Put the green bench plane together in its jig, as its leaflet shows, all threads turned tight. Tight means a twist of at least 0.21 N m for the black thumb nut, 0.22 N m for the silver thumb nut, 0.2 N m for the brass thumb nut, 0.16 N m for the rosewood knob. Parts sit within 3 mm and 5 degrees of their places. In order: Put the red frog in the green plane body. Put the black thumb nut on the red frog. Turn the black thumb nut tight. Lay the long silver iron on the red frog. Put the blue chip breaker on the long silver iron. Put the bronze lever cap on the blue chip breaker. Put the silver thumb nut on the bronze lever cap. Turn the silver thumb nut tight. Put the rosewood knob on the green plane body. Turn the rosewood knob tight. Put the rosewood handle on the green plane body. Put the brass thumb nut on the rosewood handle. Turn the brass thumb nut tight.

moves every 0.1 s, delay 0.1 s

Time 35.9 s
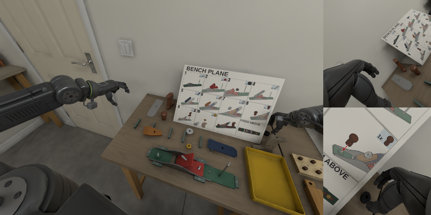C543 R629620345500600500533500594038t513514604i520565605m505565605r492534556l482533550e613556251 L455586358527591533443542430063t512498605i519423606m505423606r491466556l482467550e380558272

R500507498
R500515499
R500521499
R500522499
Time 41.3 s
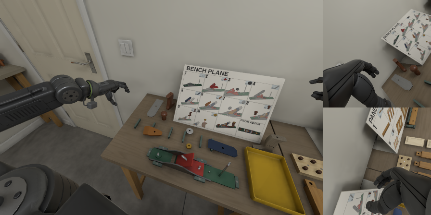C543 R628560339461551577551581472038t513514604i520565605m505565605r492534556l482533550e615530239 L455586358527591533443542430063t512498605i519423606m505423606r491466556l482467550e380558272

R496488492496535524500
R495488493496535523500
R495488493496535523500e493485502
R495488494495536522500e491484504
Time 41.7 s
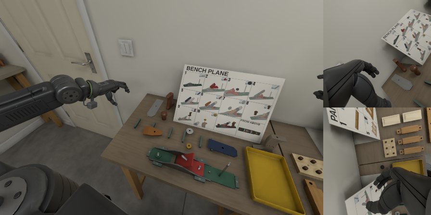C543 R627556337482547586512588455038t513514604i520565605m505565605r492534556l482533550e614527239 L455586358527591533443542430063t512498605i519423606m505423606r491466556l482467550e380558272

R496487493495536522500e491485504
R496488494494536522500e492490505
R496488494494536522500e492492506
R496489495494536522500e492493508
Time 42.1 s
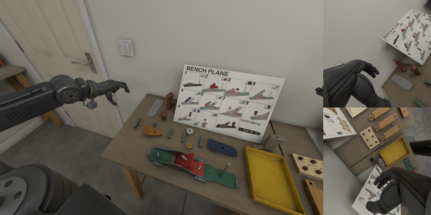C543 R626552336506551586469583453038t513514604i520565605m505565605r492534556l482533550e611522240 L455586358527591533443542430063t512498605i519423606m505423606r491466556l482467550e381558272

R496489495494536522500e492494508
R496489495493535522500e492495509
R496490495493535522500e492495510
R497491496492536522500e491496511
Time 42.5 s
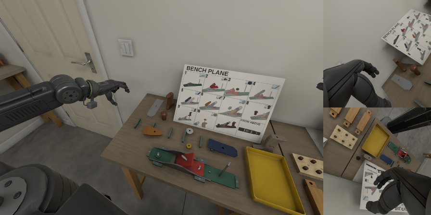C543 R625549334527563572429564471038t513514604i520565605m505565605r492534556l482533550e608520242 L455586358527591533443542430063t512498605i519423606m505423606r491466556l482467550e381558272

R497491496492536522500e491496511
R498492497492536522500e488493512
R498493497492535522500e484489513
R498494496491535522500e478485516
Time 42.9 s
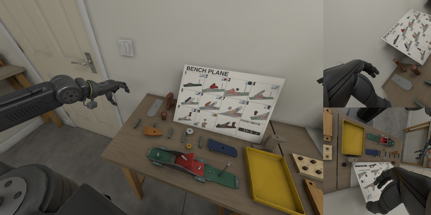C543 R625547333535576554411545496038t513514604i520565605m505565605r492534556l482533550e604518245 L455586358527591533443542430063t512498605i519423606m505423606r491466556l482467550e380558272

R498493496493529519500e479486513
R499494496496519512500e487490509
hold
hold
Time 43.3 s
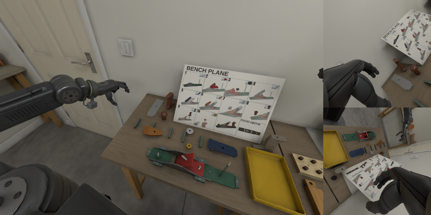C543 R624546331533587537406527522038t513514604i520565605m505565605r492534556l482533550e599514248 L455586358527591533443542430063t512498605i519423606m505423606r491466556l482467550e381558272

hold
hold
R500500499
R500504499499501501500
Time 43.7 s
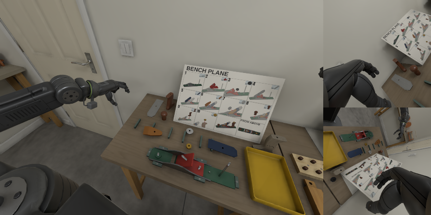C543 R624546331533587537406526523038t513514604i520565605m505565605r492534556l482533550e599514248 L455586358527591533443542430063t512498605i519423606m505423606r491466556l482467550e380558272

R500512498496504504500
R501529498495510507500e511514500
R503551498494516510500e522522492
R504568499494520512500e530532488
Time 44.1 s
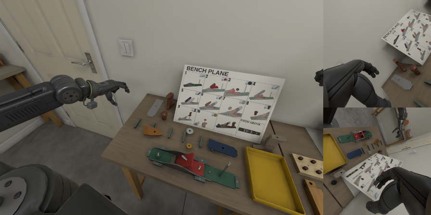C543 R625554331531591529407522530038t513514604i520565605m505565605r492534556l482533550e602517248 L455586358527591533443542430063t512498605i519423606m505423606r491466556l482467550e381558272

R505576499494521514500e531541491
R504578499494521515500e529550494
R504579499494521515500e523550498
R504579499494522514500e517548501
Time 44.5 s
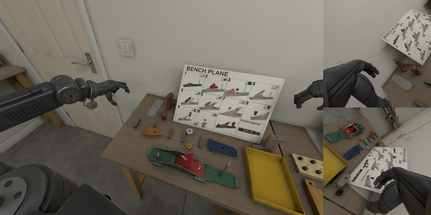C543 R625580331521597515415510551038t513514604i520565605m505565605r492534556l482533550e612532246 L455586358527591533443542430063t512498605i519423606m505423606r491466556l482467550e380558272

R504579499495522514500e513547503
R504576499495522514500
R503570499495521513500
R503560499496519510500
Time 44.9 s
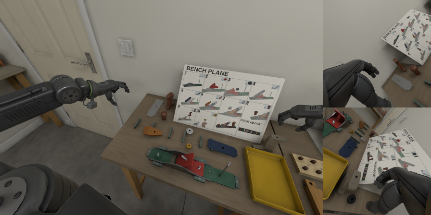C543 R626606331507600505429502571038t513514604i520565605m505565605r492534556l482533550e615547247 L455586358527591533443542430063t512498605i519423606m505423606r491466556l482467550e380558272

R502548499496515507500
R501533499498510505500
hold
R500506499500502501500
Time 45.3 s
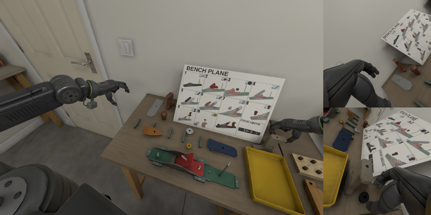C543 R627619331500600500440500580038t513514604i520565605m505565605r492534556l482533550e615554248 L455586358527591533443542430063t512498605i519423606m505423606r491466556l482467550e380558272

hold
hold
R500505499
R500510499
R500516499
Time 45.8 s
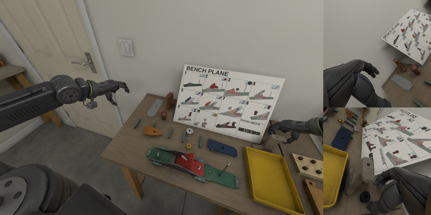C543 R627620331500600500440500580038t513514604i520565605m505565605r492534556l482533550e615555249 L455586358527591533443542430063t512498605i519423606m505423606r491466556l482467550e380558272

R500519499
R500519498
R500517498
R499513498
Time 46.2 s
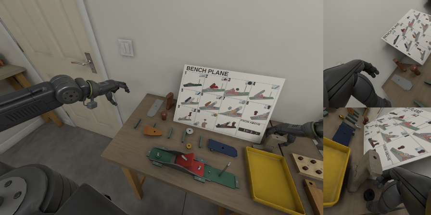C543 R627627331500600500440500580038t513514604i520565605m505565605r492534556l482533550e614559250 L455586358527591533443542430063t512498605i519423606m505423606r491466556l482467550e380558272

R499510499
R500506499
R500503499
hold
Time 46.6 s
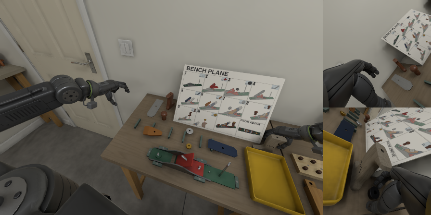C543 R627630331500600500440500580038t513514604i520565605m505565605r492534556l482533550e614561251 L455586358527591533443542430063t512498605i519423606m505423606r491466556l482467550e380558272

hold
Rt500503500i500498500m500497500
Rt500506500i500495500m500495500
Rm500495500
Rt500505500i500495500m500495500
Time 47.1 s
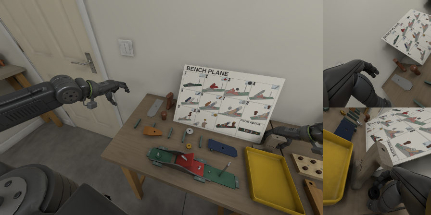C543 R627630331500600500440500580028t513519604i520560605m505560605r492534556l482533550e614561251 L455586358527591533443542430063t512498605i519423606m505423606r491466556l482467550e380558272

Rt500504500i500496500m500495500
Rt500504500i500496500m500495500
Rt500502500i500495500m500499500
Ri500499500m500499500
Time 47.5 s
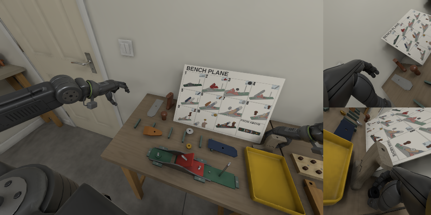C543 R627630331500600500440500580023t513520605i520557606m505557606r492534556l482533550e614561251 L455586358527591533443542430063t512498605i519423606m505423606r491466556l482467550e380558272

Rt500508498i500498499m500496498r500500499l501500499
Rt501514496i499495498m500493497r500500497l501500498
Rt501517495i499493498m500491497
Ri499492498l501500498
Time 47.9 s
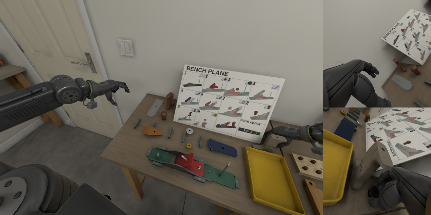C543 R627630331500600500440500580021t513523604i520557605m506556605r492534554l482533549e613561251 L455586358527591533443542430063t512498605i519423606m505423606r491466556l482467550e380558272

Rm499491497r500500498l501500498
Rr500500498
Rr500500498l500500498
hold
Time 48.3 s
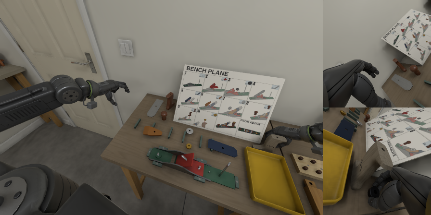C543 R627630331500600500440500580021t513523604i520557605m505555605r492534551l482533546e613561251 L455586358527591533443542430063t512498605i519423606m505423606r491466556l482467550e380558272

Rm500492497r500500498l500500498
R500491499501499499500
R499477499502497498500
R499457500505494497500r500501498l500501499
R499437502507492495500
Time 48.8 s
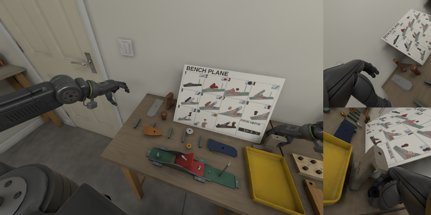C543 R627624331502600502438500578021t513522604i520557605m505555605r492534549l482533544e615557249 L455586358527591533443542430063t512498605i519423606m505423606r491466556l482467550e380558272

R497427503512493497500
R493427502520498502500
R487437500527504509500
R482449497531510514500
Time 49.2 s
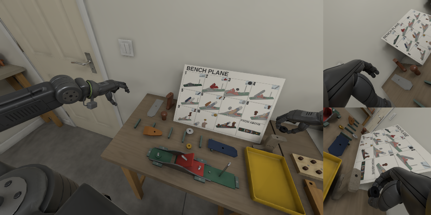C543 R625601333502598522435485574021t513522604i520557605m505555605r492534548l482534544e620547238 L455586358527591533443542430063t512498605i519423606m505423606r491466556l482467550e381558272

R476460495531516517500r500501499l500501499
R469471494527522519500
R460479494519527518500
R449484493508530516500
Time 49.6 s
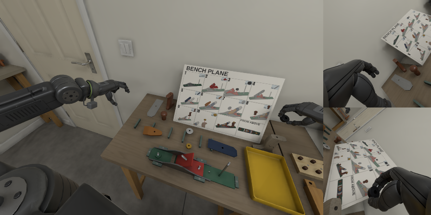C543 R615590333493585552459450576021t513522604i520557605m505555605r492535547l482535543e625549221 L455586358527591533443542430063t512498605i519423606m505423606r491466556l482467550e380558272

R447488491499528512500e484431503
R456491488492520506500e477427513
R470494488487513501500e477443514
R477496489484508499500e480459513
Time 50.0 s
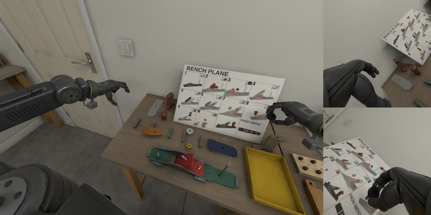C543 R600586330498587549485451586021t513522604i520557605m505555605r492535547l482535543e620528222 L455586358527591533443542430063t512498605i519423606m505423606r491466556l482467550e381558272

R477496490484505498500e482468513
R472497489482503498500e479469515
R466498487478499498500e474466519
R461499486474496498500e472467522
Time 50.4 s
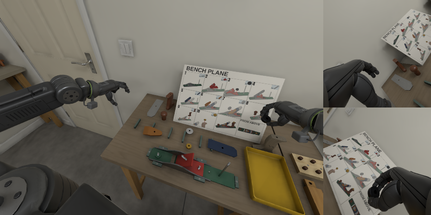C543 R590586325502596527487474596021t513522604i520557605m505555605r492535547l482535543e613518227 L455586358526591533443542430063t512498605i519423606m505423606r491466556l482467550e380558272

R455502482475492499500e481481519
R451506478479488500500e496501514
R454511477485487501500e508517510
R464515480490489502500e513523508
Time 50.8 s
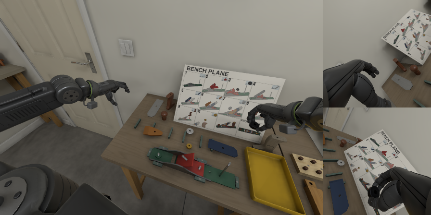C543 R576588319502600506477495597021t513522604i520557605m505555605r492535547l482535543e610515231 L455586358527591533443542430063t512498605i519423606m505423606r491466556l482467550e381558272

R478514487494493502500e510520507
R489509493
R495503497499498501500
hold
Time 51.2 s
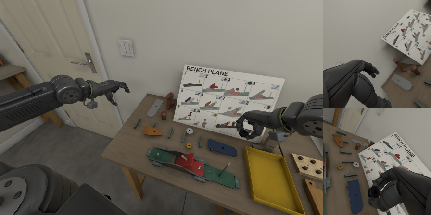C543 R570591316501600500471500596021t513522604i520557605m505555605r492535547l482535543e612519233 L455586358527591533443542430063t512498605i519423606m505423606r491466556l482467550e381558272

hold
hold
B500501499
B497507494
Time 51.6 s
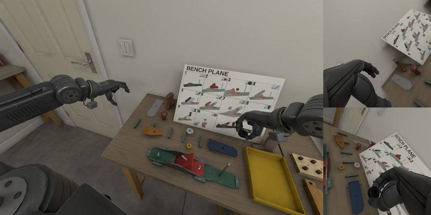C543 R570591316501600500471500596021t513522604i520557605m505555605r492535547l482535543e612519233 L455586358527591533443542430063t512498605i519423606m505423606r491466556l482467550e380558272

B492519486
B486532477
B481543469
B478551462
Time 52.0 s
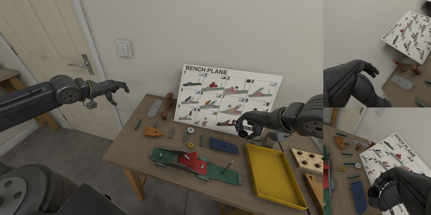C543 R569591316500600500471500596021t513522604i520557605m505555605r492535547l482535543e611519233 L455586358526591533443542430063t512498605i519423606m505423606r491466556l482467550e379558271

B476557458
B476560456
B476560456
B478556458
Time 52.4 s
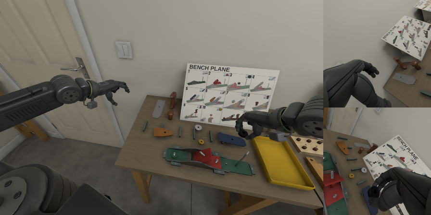C543 R570591316501600500471500596021t513522604i520557605m505555605r492535547l482535543e612520233 L455586359527591533443542430063t512498605i519423606m505423606r491466556l482467550e381558272

B480548464
B483539471
R504500498 B488528480
B494515489
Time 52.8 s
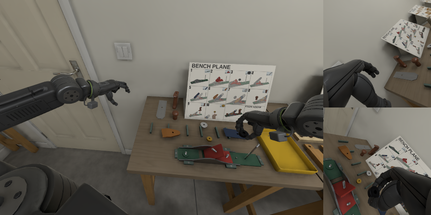C543 R571591316501600500471500596021t513522604i520557605m505555605r492535547l482535543e614520233 L456586358527591533443542430063t512498605i519423606m505423606r491466556l482467550e382558272

hold
hold
hold
hold
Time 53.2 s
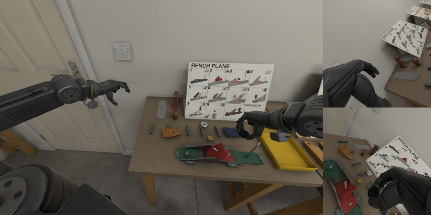C543 R570592316500600500471500596021t513522604i520557605m505555605r492535547l482535543e612520233 L455586358526591533443542430063t512498605i519423606m505423606r491466556l482467550e380558272

hold
hold
hold
hold
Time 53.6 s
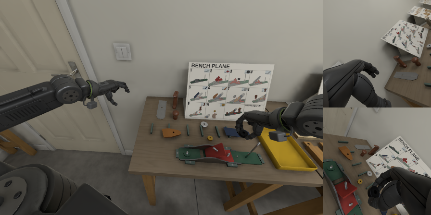C543 R570591316501600500471500596021t513522604i520557605m505555605r492535547l482535543e612519233 L455586358527591533443542430063t512498605i519423606m505423606r491466556l482467550e381558272

R501489498502500500500e504502494
R500484497505500499500e508507489
R501501496508500498500e516523490
R502528495509500498500e521542496
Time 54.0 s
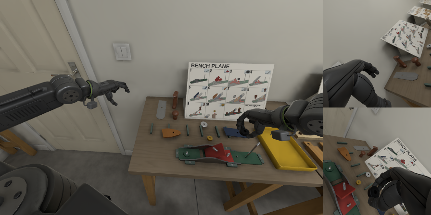C543 R570588315502600505470496595021t513523604i520557605m505555605r492535547l482535543e615522231 L455586358527591533443542430063t512498605i519423606m505423606r491466556l482467550e381558272

R503552496503500500500
R503562497497501502500
R501562498493501502500
R500556498493500502500e504536517
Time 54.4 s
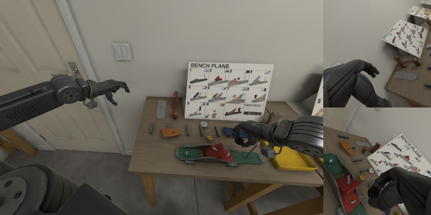C543 R571607315501600504471496596021t513523604i520557605m505555605r492535547l482535543e619536234 L455586358526591533443542430063t512498605i519423606m505423606r491466556l482467550e380558272

R500545498
R500534498
R501521498
hold
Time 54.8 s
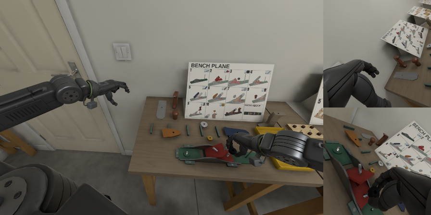C543 R571620314500600500471500596021t513523604i520557605m505555605r492535547l482535543e620545238 L455586358527591533443542430063t512498605i519423606m505423606r491466556l482467550e380558272

hold
hold
hold
R499499499500500499500
R498500501501501498500
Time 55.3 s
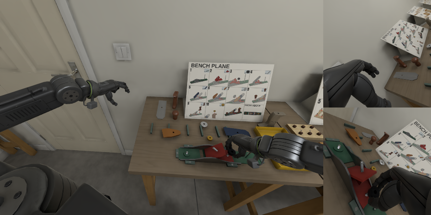C543 R571621315500600501471500596021t513523604i520557605m505555605r492535547l482535543e620546238 L455586358527591533443542430063t512498605i519423606m505423606r491466556l482467550e381558272

R498501502
R498502501501500498500
R499503500
R500504499
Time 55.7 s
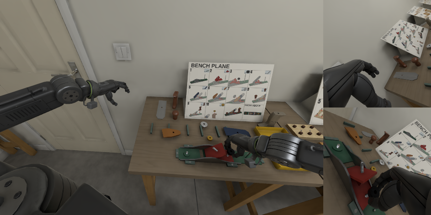C543 R570622315503600501471499596021t513523604i520557605m505555605r492535547l482535543e619546239 L455586358527591533443542430063t512498605i519423606m505423606r491466556l482467550e381558272

R500505499500500500500
R501506499
R500506499
R500506499
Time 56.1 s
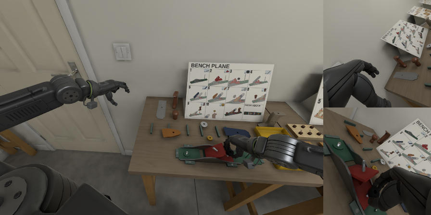C543 R570624315503600501471500596021t513523604i520557605m505555605r492535547l482535543e619548240 L455586358527591533443542430063t512498605i519423606m505423606r491466556l482467550e381558272

R500506498t499515496i499492498r499501499
R500506498
hold
R500503499
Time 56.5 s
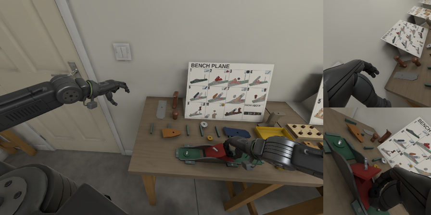C543 R570626315503600501471499596020t512522604i520556605m505555605r491536547l482535543e619549240 L455586358527591533443542430063t512498605i519423606m505423606r491466556l482467550e381558272

Rt502516495
hold
hold
hold
R501499498499510501500
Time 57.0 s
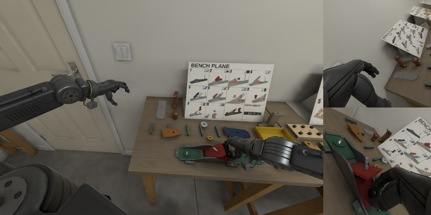C543 R570626315503600501471499596020t512523604i520556605m505556605r491536547l482535543e619550240 L455586358527591533443542430063t512498605i519423606m505423606r491466556l482467550e381558272

R500499498499520503500
R500500498499532503500e498514506
R500500498500537502500
R500499499501529500500
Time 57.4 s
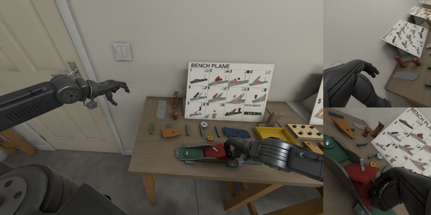C543 R570627315500600499500501600020t511523604i520557605m505556605r491536547l482535543e619553241 L455586358527591533443542430063t512498605i519423606m505423606r491466556l482467550e381558272

Rt504515496
R500499499500506500500
hold
hold
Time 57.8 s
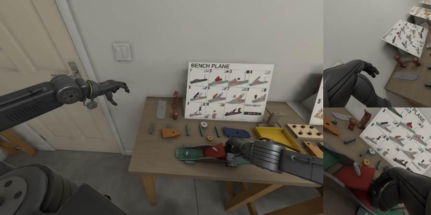C543 R570627315500600500514500599021t512523604i520557605m505556605r491536547l482535543e618555243 L455586358527591533443542430063t512498605i519423606m505423606r491466556l482467550e380558272

hold
R500499498t501508498i499496499m500496498
Rt499500500i500500501m500500501
R499499498t500499500i500501500m500501500
R497499498t500498500i500501500m500501500
R493499497t500498500i500502499m500502499
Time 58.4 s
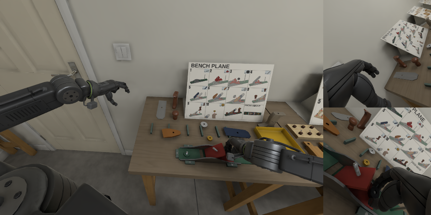C543 R570626315500600500514500599024t512521604i520559606m505558606r491536547l482535543e618555243 L455586358527591533443542430063t512498605i519423606m505423606r491466556l482467550e381558272

R491500495
R493500490
R498500487i500499500
R507499487i500499500
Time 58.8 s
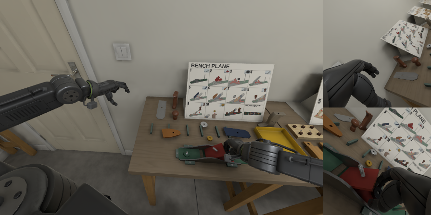C543 R568626313500600500514500599031t512519604i520560605m505566606r491536547l482535543e618555243 L455586358527591533443542430063t512498605i519423606m505423606r491466556l482467550e381558271

R515500490m500492498
R521500491m500488498
R524500492i498494499m500486497e507496483
R519500503i497489499m500488497e502496495
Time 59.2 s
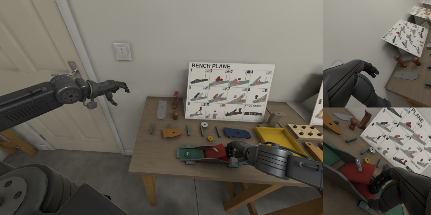C543 R573626311500600500514500599032t512519604i522569606m505559605r491536547l482535543e621555237 L455586358527591533443542430063t512498605i519423606m505423606r491466556l482467550e381558271

R511500515i497485499m500497500e497496508
R502500522i498488498m500503501e493498517
R496499521t501499500i500498500m500506501r500499502l500500501e492499518
R490500513i501504501r500499503l500499503e492499517
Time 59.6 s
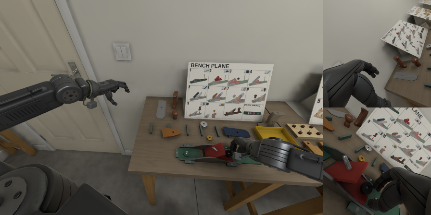C543 R575626317500600499514501599024t512519604i519554604m505558605r491536547l482535543e619554241 L455586358527591533443542430063t512498605i519423606m505423606r491466556l482467550e381558272

R485499506i501505501r501497504l501497504e493502514
R480499501t501501500r500499505l501499504e493501514
R478500498t505503500l500500503
R482499491t509504500i500501500l500500502
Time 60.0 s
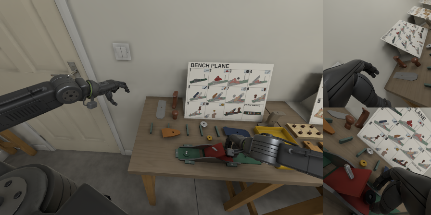C543 R570626319500600499514500599034t505513604i520559605m505560605r491534553l482533548e616554246 L455586358526591533443542430063t512498605i519423606m505423606r491466556l482467550e380558272

R489499484t511508500r500500501
R497500480t508509499
R503500479t501502500r500500501
R510500485t498499500m500499500r500500501l500500501
